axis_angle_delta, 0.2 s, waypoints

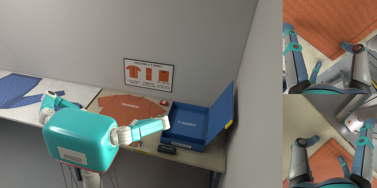R 371 -222 13, 1 0 -100, -1 100 0, 72, tips 0 -43 123, 94 0 111, 0 42 123, -94 0 111. L 363 243 14, 0 0 -100, 0 -100 0, 72, tips 0 43 123, 96 0 109, 0 -43 123, -96 0 109. Base. Camera -861 -694 1456, 77 26 -58, 32 -95 -1

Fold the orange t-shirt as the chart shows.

right position: 0.0 0.0 -0.2; rotation: -0.87 0.49 -0.02 0.2; gripper: 7.3; thumb: 0.0 0.1 0.0; index: 0.2 0.0 -0.2; middle: 0.0 0.1 0.1; ring: -0.2 0.0 -0.2
left position: 0.1 0.0 -0.2; gripper: 7.3; thumb: 0.0 0.1 0.0; index: 0.0 0.0 -0.1; middle: 0.0 -0.1 0.0; ring: 0.0 0.0 -0.1
base: 0.0 0.0 0.0
